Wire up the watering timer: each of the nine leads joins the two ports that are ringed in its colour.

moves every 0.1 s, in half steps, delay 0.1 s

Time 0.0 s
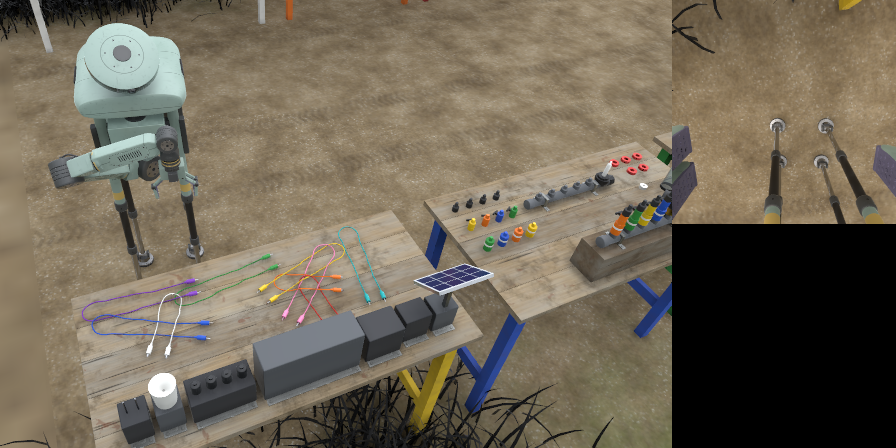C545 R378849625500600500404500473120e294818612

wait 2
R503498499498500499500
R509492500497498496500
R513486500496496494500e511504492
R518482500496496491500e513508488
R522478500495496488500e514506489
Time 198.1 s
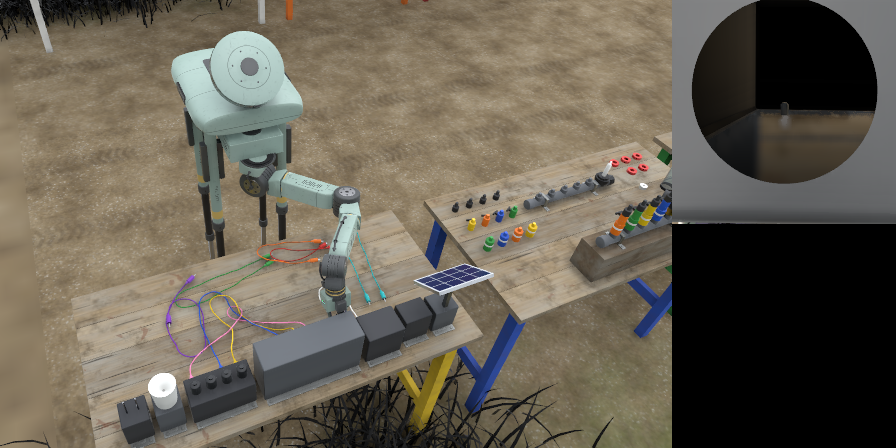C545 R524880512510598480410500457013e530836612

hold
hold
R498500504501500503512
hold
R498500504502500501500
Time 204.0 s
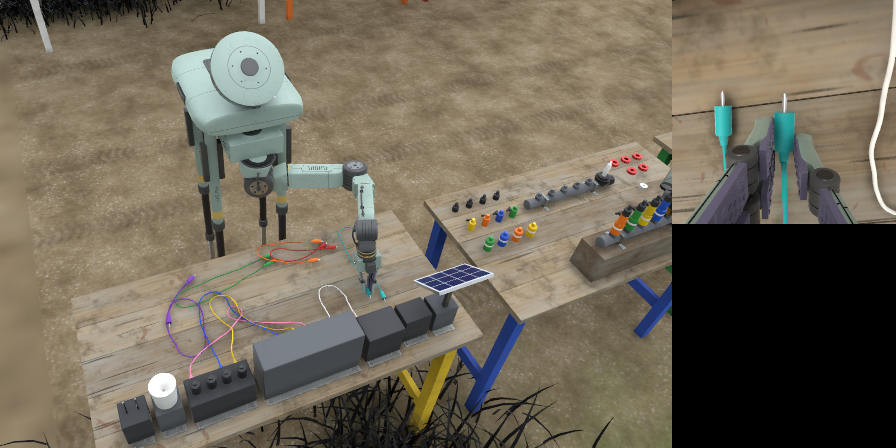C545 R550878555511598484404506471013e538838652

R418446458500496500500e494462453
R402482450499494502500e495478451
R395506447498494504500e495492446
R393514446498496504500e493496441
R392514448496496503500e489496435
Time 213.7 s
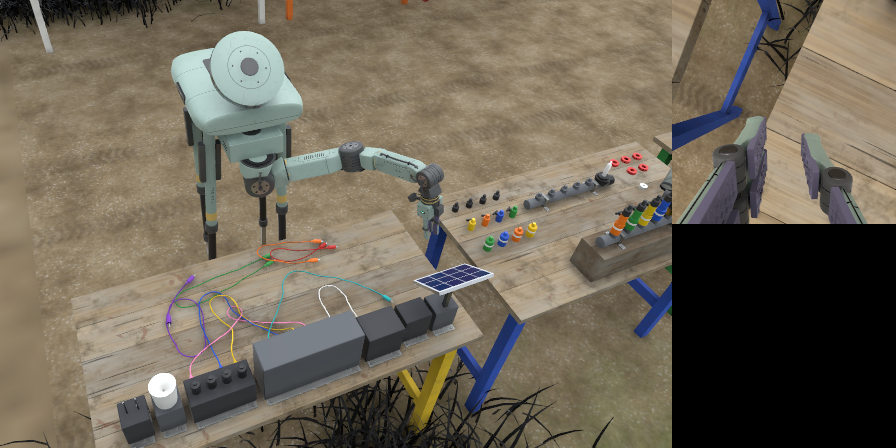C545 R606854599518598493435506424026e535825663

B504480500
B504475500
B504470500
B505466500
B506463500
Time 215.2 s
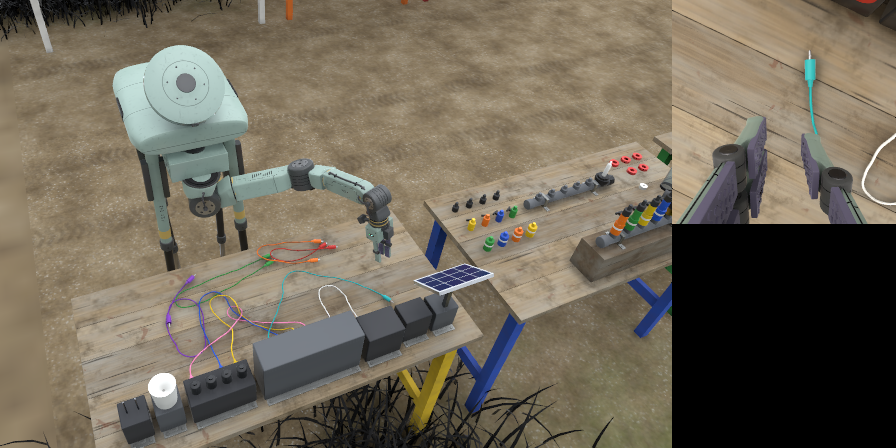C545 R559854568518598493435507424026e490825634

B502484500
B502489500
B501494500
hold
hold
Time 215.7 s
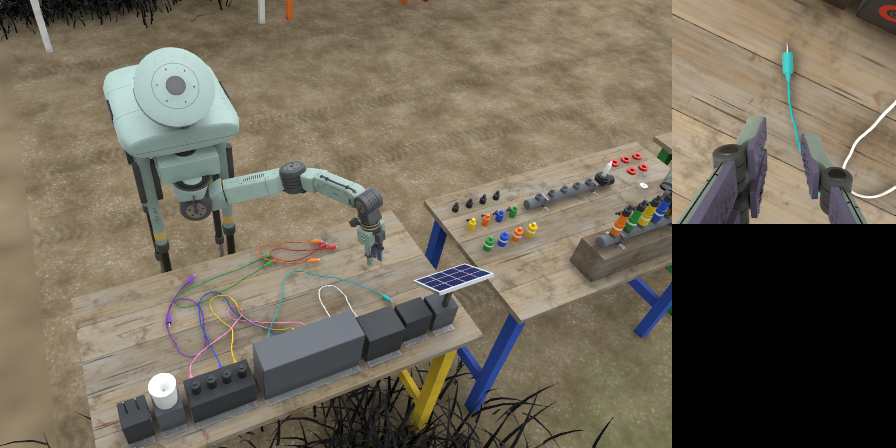C545 R553854565518598493435507424026e483825629

hold
hold
R503522484
R508544466500498500500
R511568450500496500500
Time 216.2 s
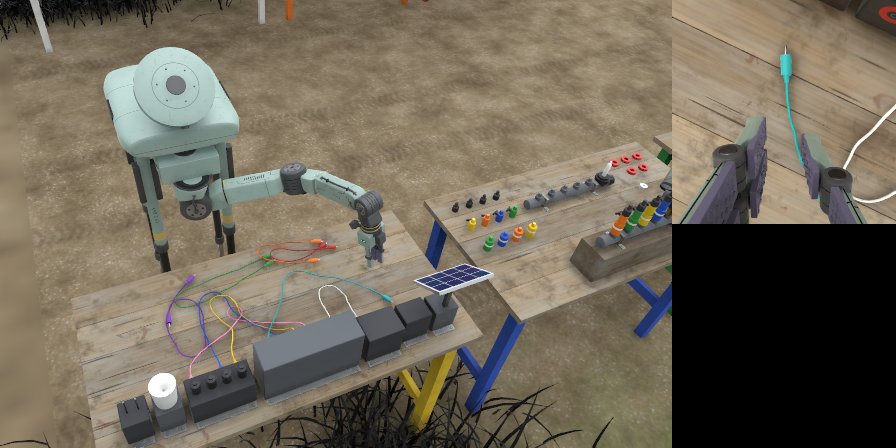C545 R554857563518598493436506424026e483826628

R512576443500496500500
R510566452500496500500
R507544463e503516475
R503522484e499504493
R501504494498500499500
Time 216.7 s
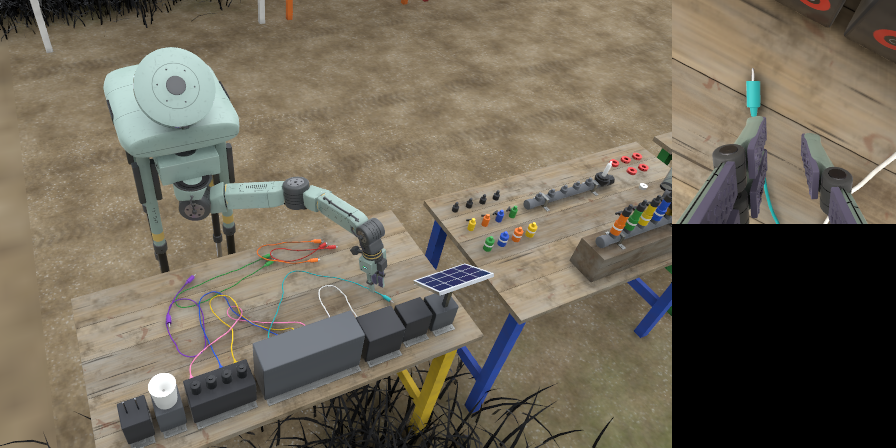C545 R556873550518598494438506422026e486834619

R500500500
hold
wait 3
R502500501
hold
hold
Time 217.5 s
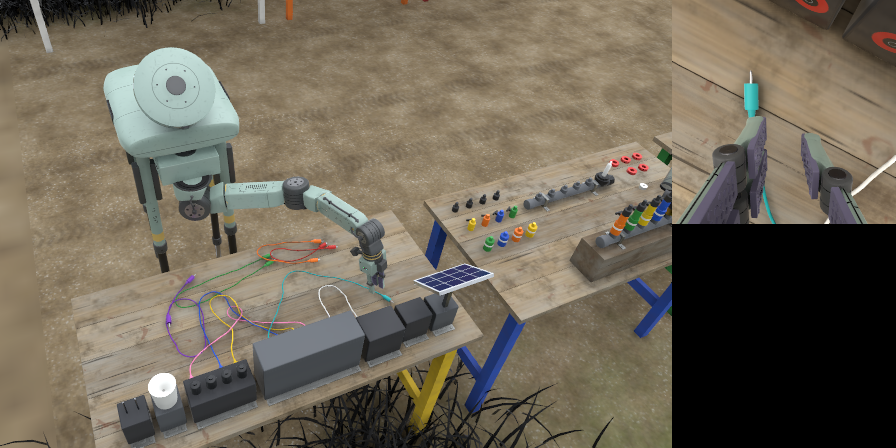C545 R556873550518598493438506422026e486834619

hold
B500503500
B501511501
B501519501
B502524502
B502523502
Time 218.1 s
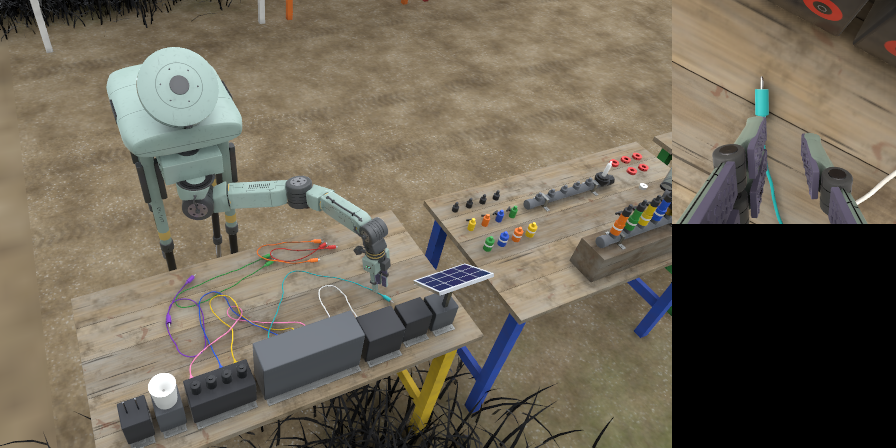C545 R560873552518598493438506422026e490834620

B501515501
R498500499
hold
hold
hold
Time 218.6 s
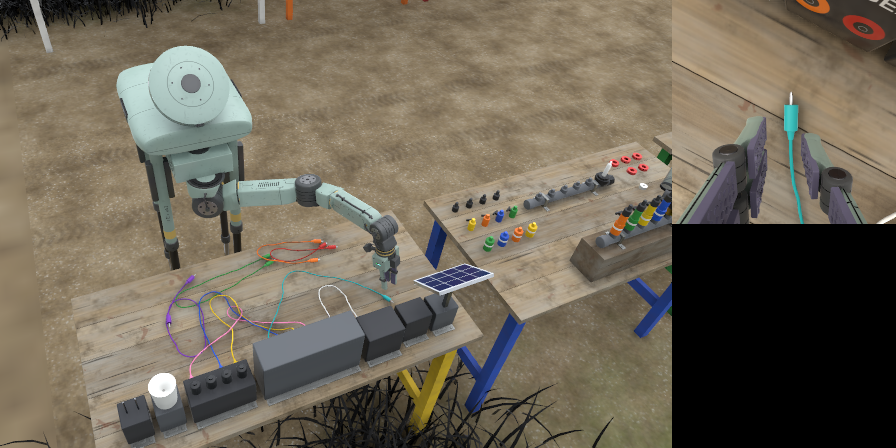C545 R567873555518598493438506421026e496834623

hold
hold
R498524499
R499550497
R499564497
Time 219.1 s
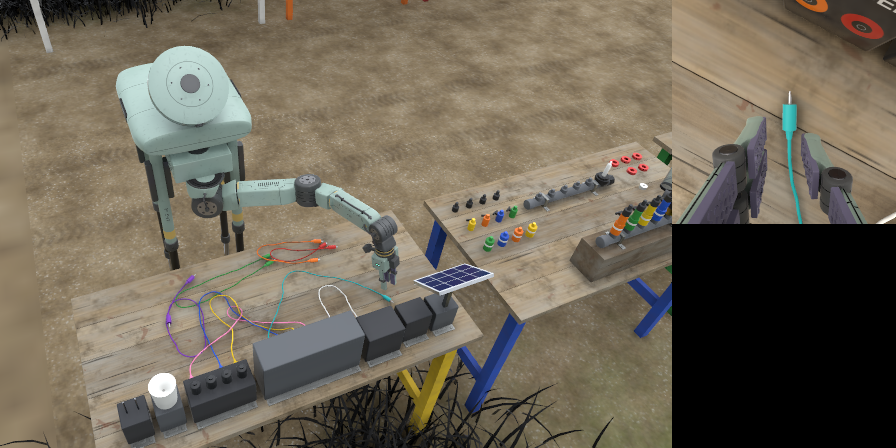C545 R567875555518598493438506421026e496835624

R498566499
R500552500
R502538501e498514508
R500518500
hold
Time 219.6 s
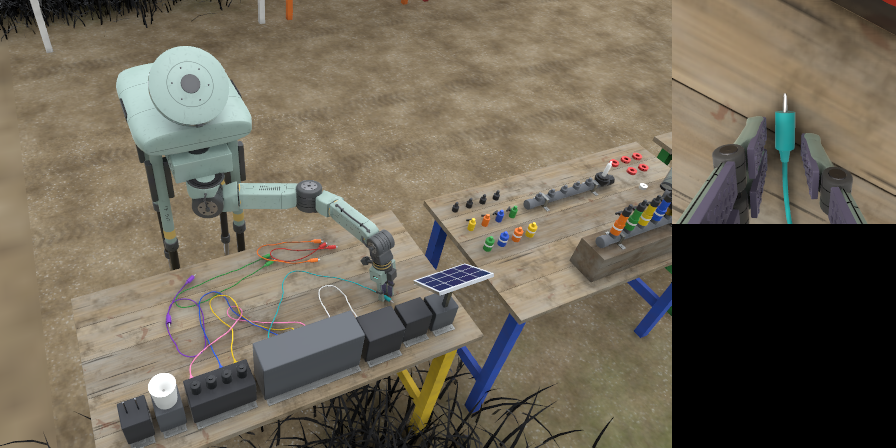C545 R567890555518598493438506421026e496843626

hold
hold
R500502500500500500474
hold
hold
hold
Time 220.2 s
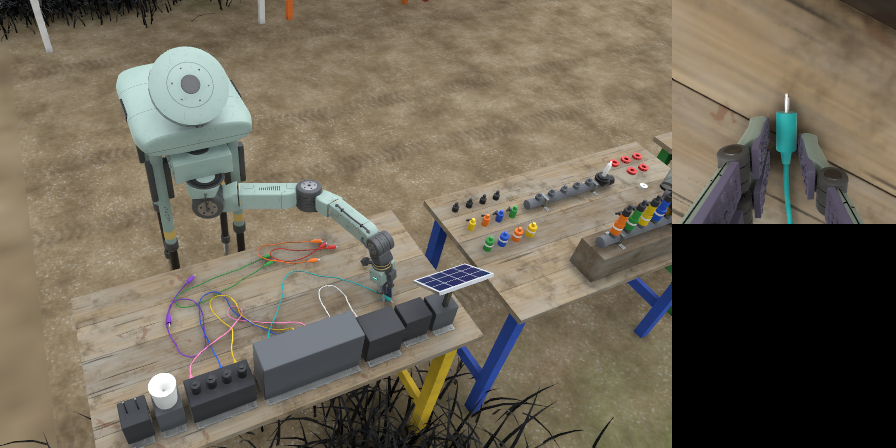C545 R567890555518598494439506421018e496843626

hold
hold
R498498499
R498478499
R500450500
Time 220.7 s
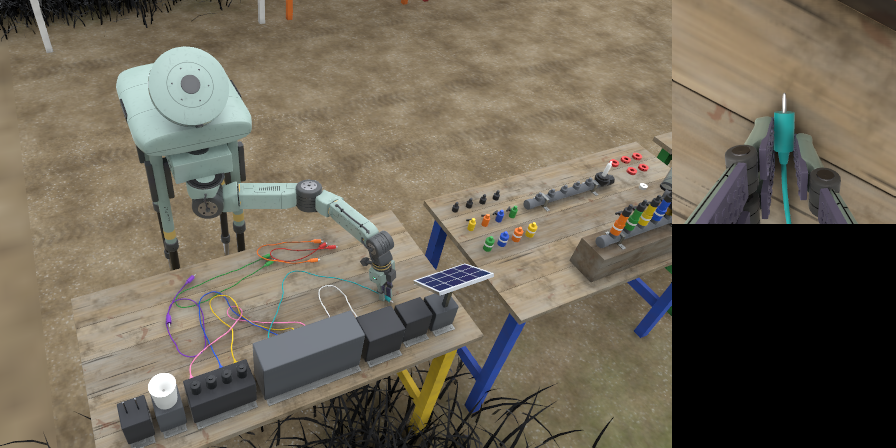C545 R566890555518598494438506421014e496843626

R500416500
R495398497e497444483
R473396487e494442490
R443410475500504500500e492454503
R416446463500506500500e494478517
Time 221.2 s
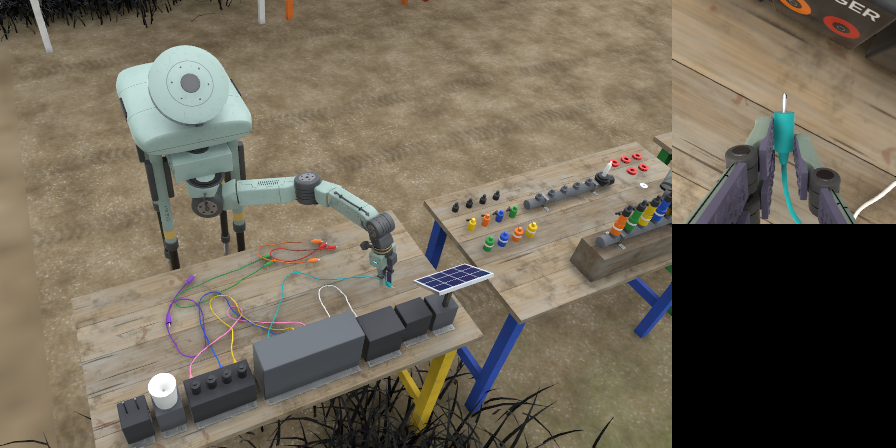C545 R562866553518598493438506422013e496832623

R396478453499508502500e497494521
R389502450499508502500e499502515
R387508449499508502500e501506507
R385510448499508502500e502510501
R387510449498508504500e502508492
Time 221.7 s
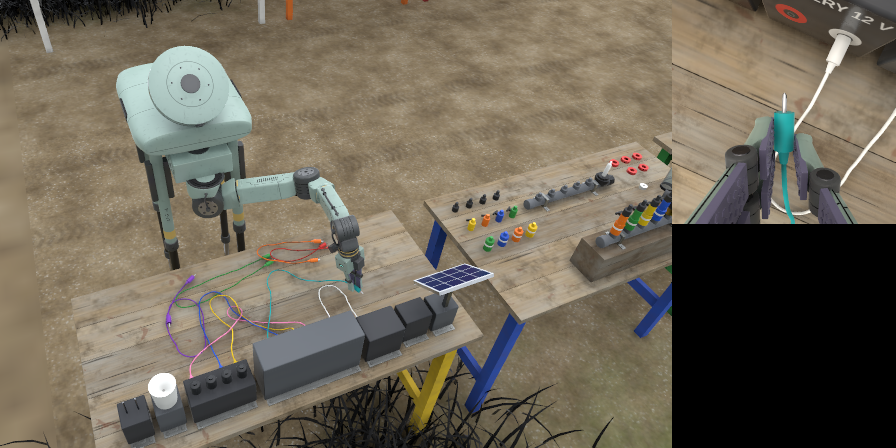C545 R534862541519598491433506426013e495829628

R383510447498508504500e502504483
R385508448499508502500e502500474
R387508449499508502500e502500463
R387510449498508504500e501500461
R389510450498508504500e500496455
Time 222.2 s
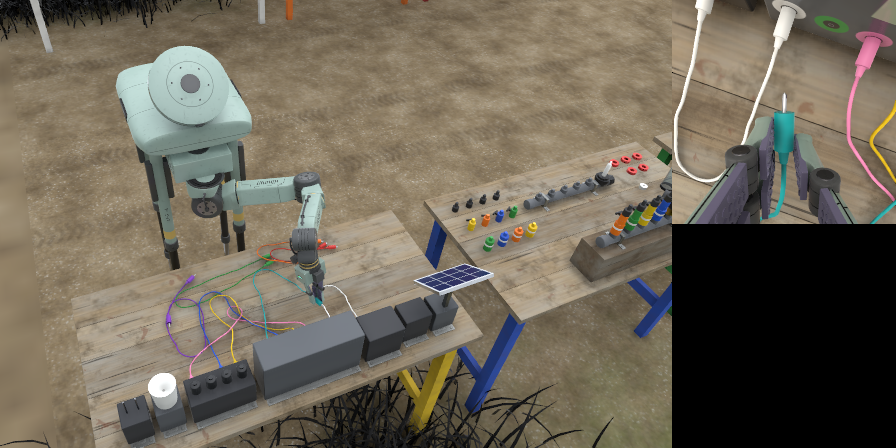C545 R502864527517598489427505431013e495830622

R387510449499508502500e498496445
R387508449499508502500e495494437
R385508448499508502500e491492431
R389506450499508502500e487490427
R385506448497508501500e481490420
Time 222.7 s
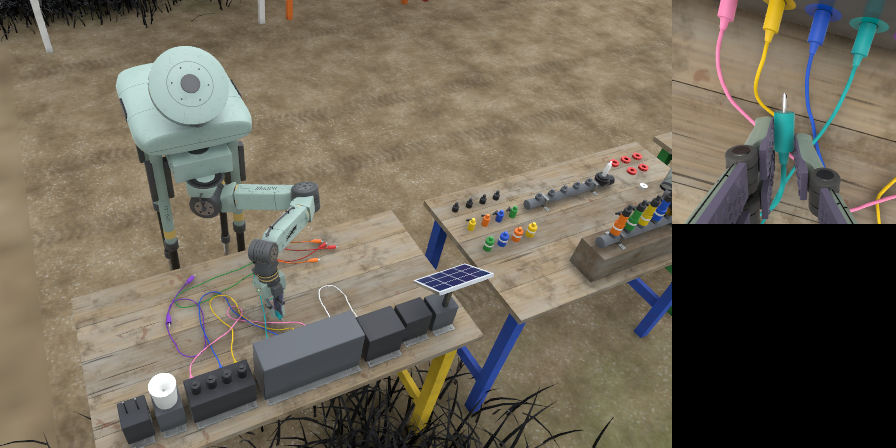C545 R471867514515598487423504437013e494828606

R387508449497508501500e478494418
R389508450499508502500e472494415
R389508450499508502500e466492414
R387506449499508502500e458490413
R387506449497508501500
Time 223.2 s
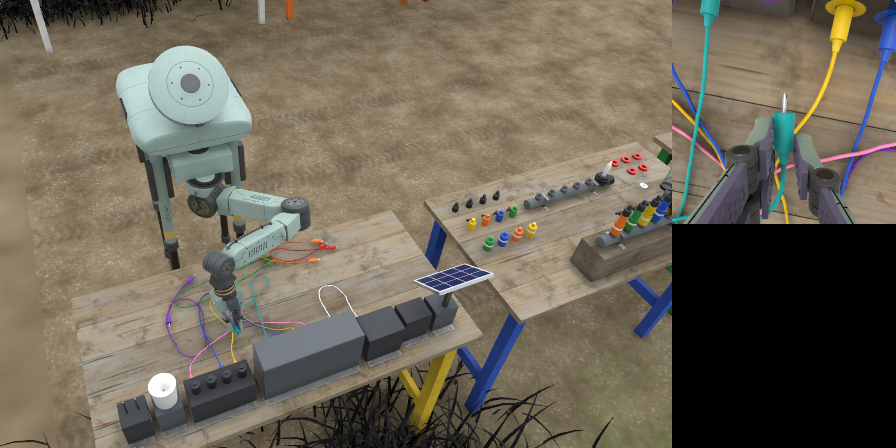C545 R440869501514598485418503443013e486825583

R388508452497508501500
R387508449497508501500e440496417
R387508449499508502500e431494417
R389506450497508501500e430496425
R387506449497508501500e422500426
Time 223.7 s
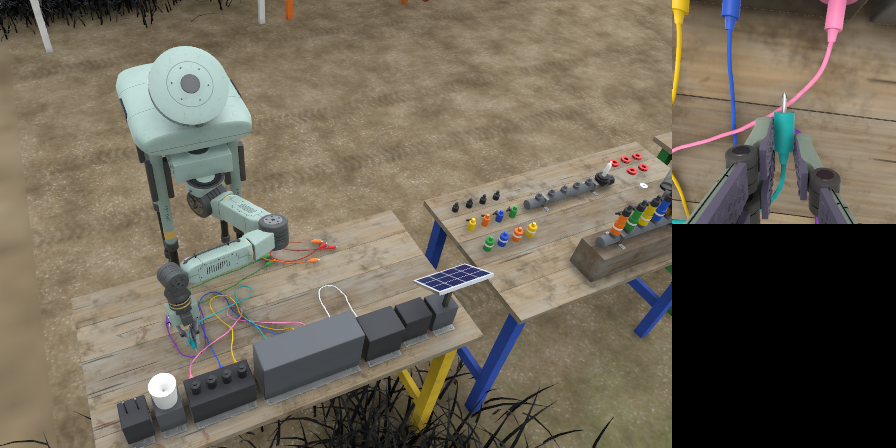C545 R409871488512598484414502449013e470824560

R387506449497508501500e414504429
R387508449497508501500e411504436
R390510448497508501500e407506444
R398510444496506503500e407508450
R422520433496506503500e414516458
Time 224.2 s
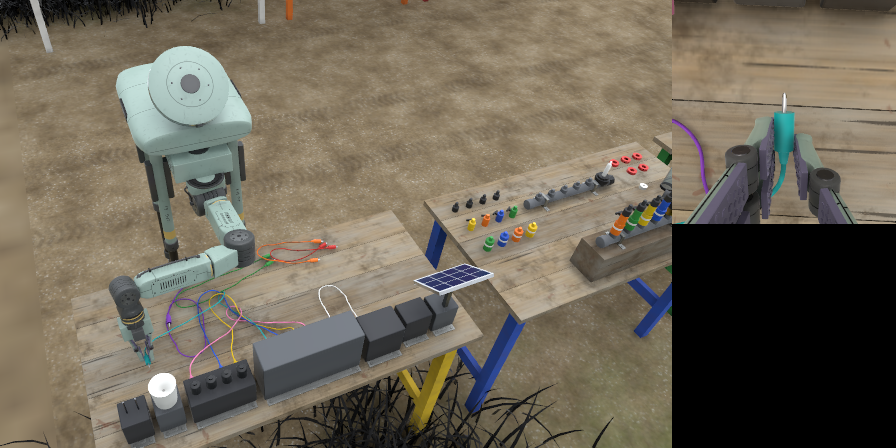C545 R378873475510598482411501455013e445824542

R454530426497506501500e429522467
R488532438e458522482
R509524458
R515510478
R508502493
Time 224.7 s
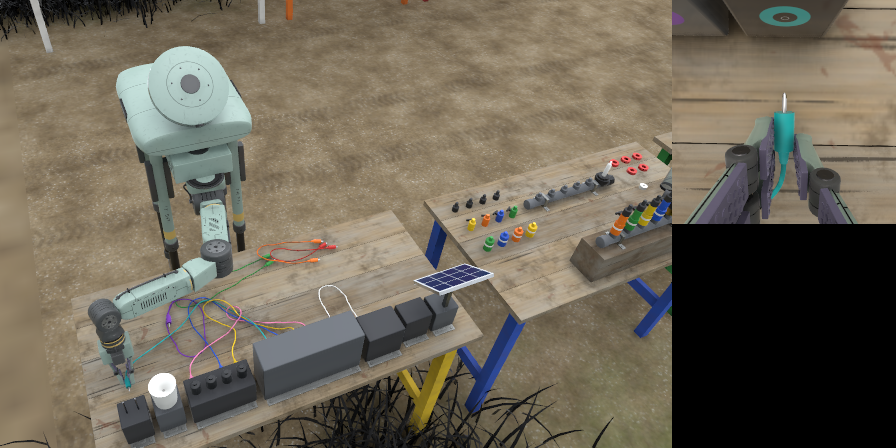C545 R370879460509598481409500457013e428829534

hold
hold
hold
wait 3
R507500481502500501500
R516502463
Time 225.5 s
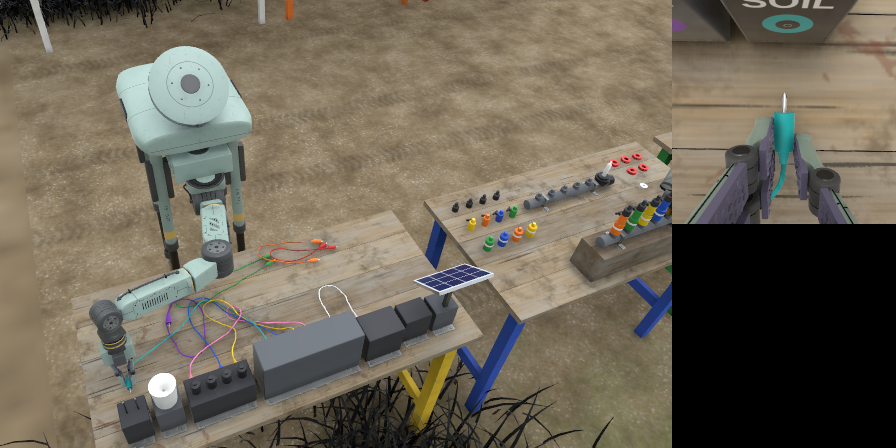C545 R370880459509598481409500458013e429829534

R517502461502502501500
R515500469
R511498477
R510500480
R508500484
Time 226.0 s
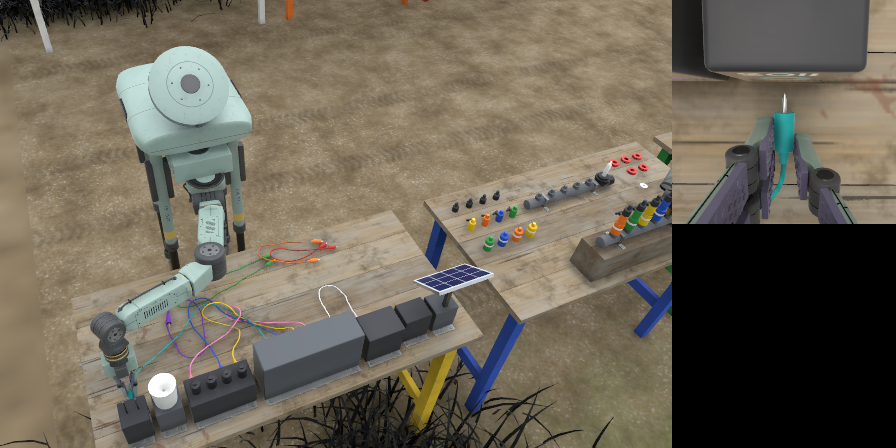C545 R374880450508598482409500458013e423831533

R506500487
R506500487498500499500
R506500487496500498500
R507500486496500498500
R508500484495500497500
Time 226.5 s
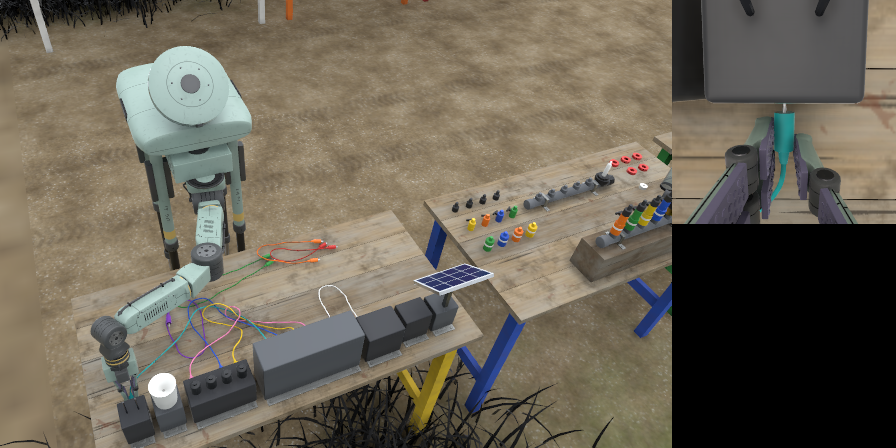C545 R376880447509598481409500458013e421832532

R508500484e497494501
R510500480494500499500e498494499
R511500477e499496502
R511500478
R510502480
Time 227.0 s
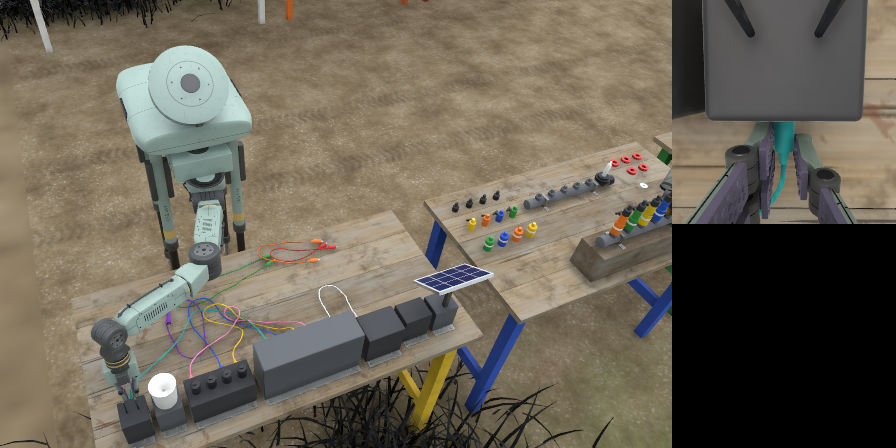C545 R376880445509598481409500458014e420831532

R509502482
R504502493
R499500502496500500500
R498500504
R499500502500500500500
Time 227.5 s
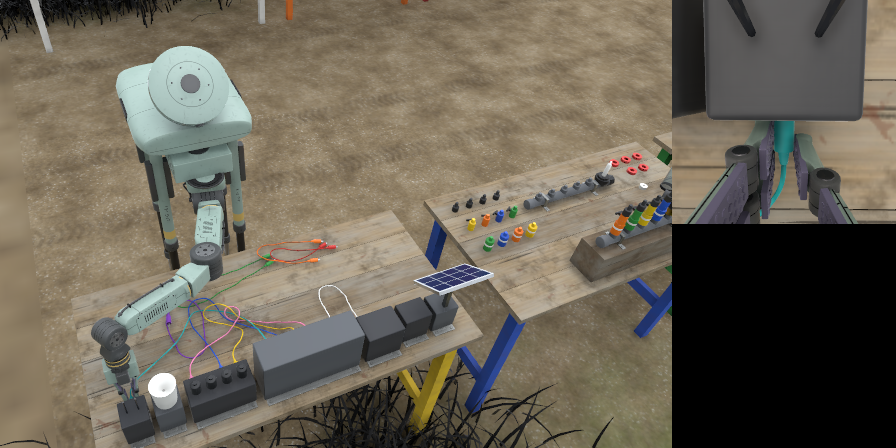C545 R376880445509598480409500458014e421831532

hold
hold
R499500502502500501512
hold
hold
hold
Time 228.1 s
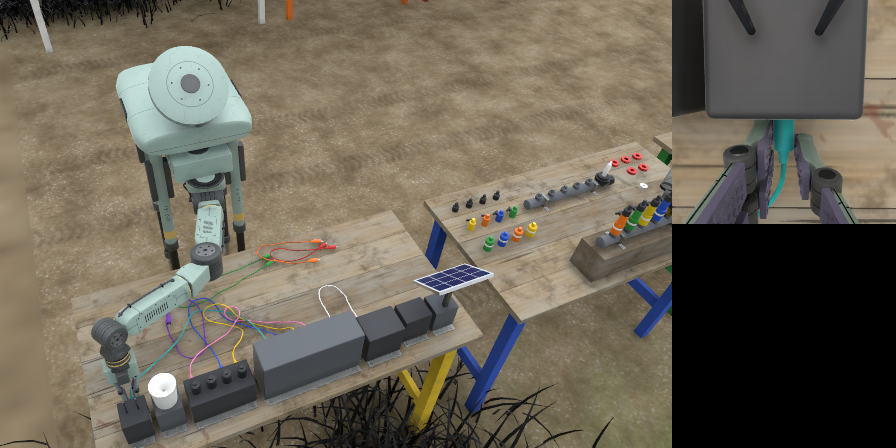C545 R376880446509598480409500458018e421831532

R501498503
R496482509
R489464522
R481454540502500501500
R478456549504500502500
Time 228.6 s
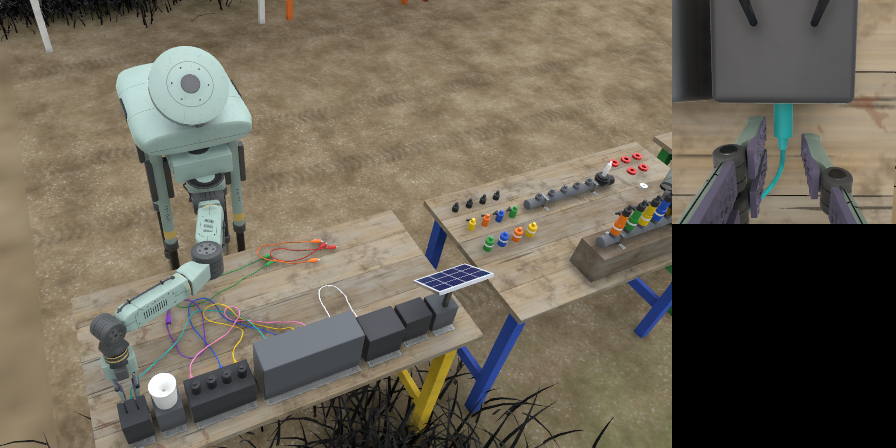C545 R375876448509598480409500458026e422829533

R478462545e513474509
R484474532
R491488518
R497496505502500501500
hold
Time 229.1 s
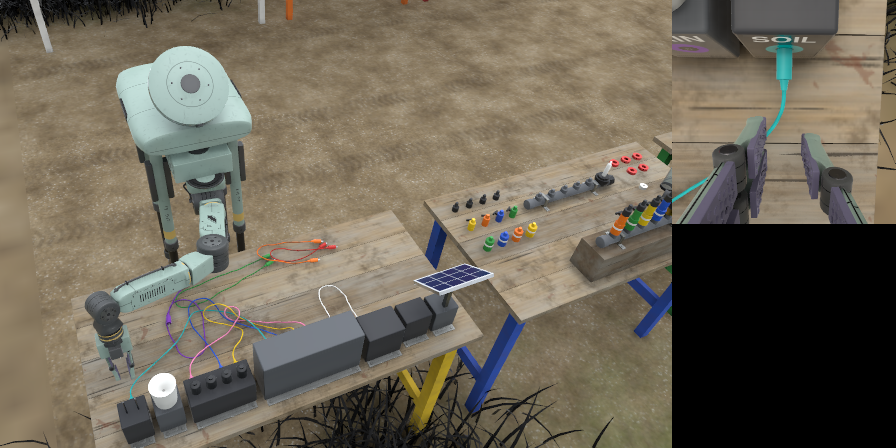C545 R371867458508598481409500458026e425824535

hold
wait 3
R499502497
hold
hold
hold
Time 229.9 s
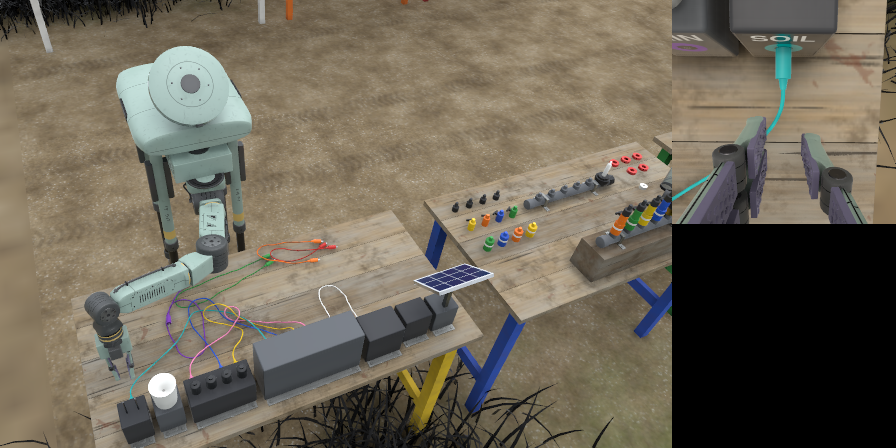C545 R371868458508598482409500458026e425824535

R505500522
R508502546501502498500
R515504570
R519508589504502497500e569492527
R521510604e573488533
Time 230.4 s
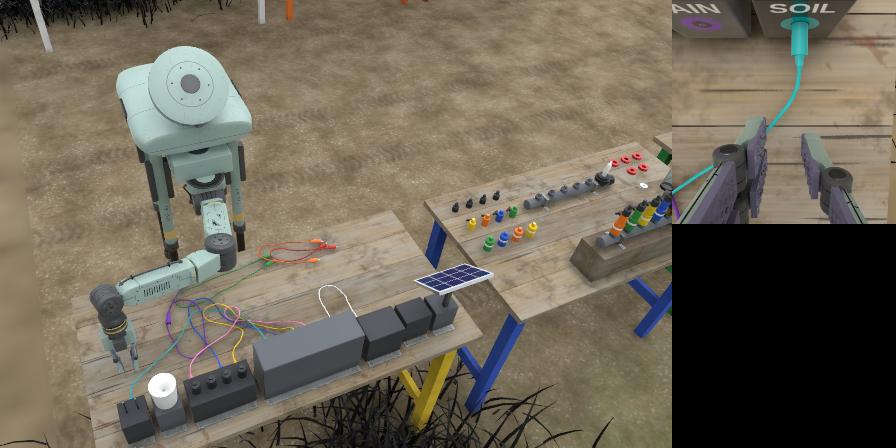C545 R372868467509598482409500459026e433824537

R521508611504500497500e568494533
R522508613504502497500e565494536
R522510613505502498500e563492540
R522510613
R521508611504500497500
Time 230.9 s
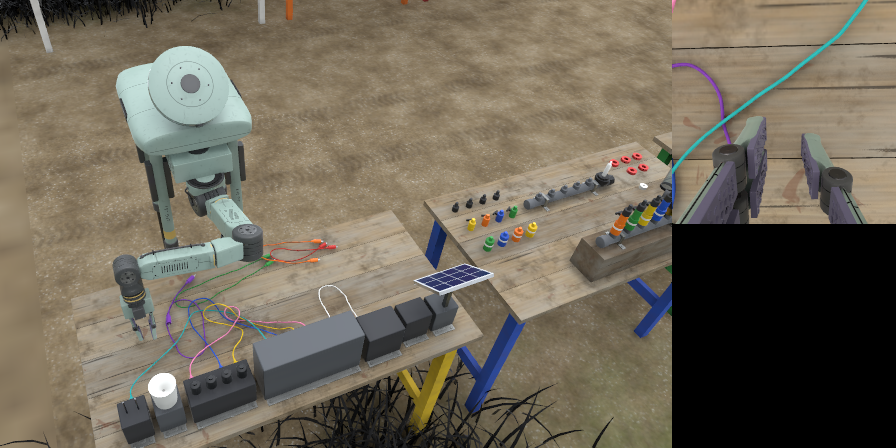C545 R379871496510598483408503461026e452821547

R521508602504502495500
R519508589
R513506569
R508504546e514494516
R504502524
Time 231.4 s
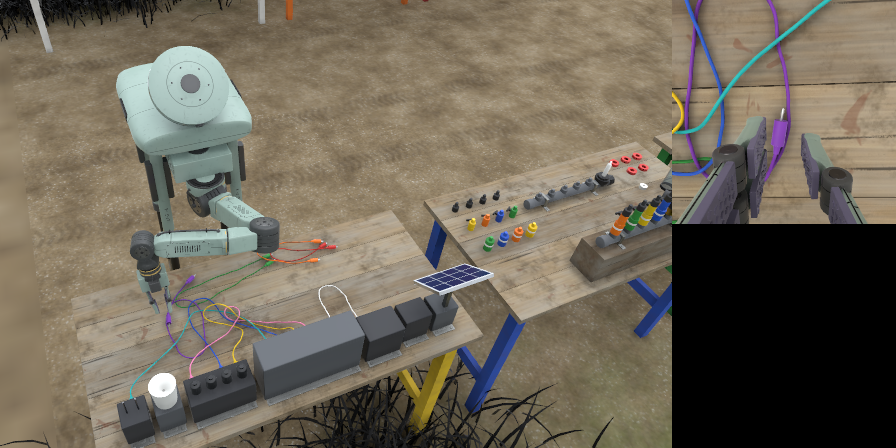C545 R384873521512598484408505462026e463821555

R502500505503500499500
hold
hold
R498500504500514500500
R496500507500532500500
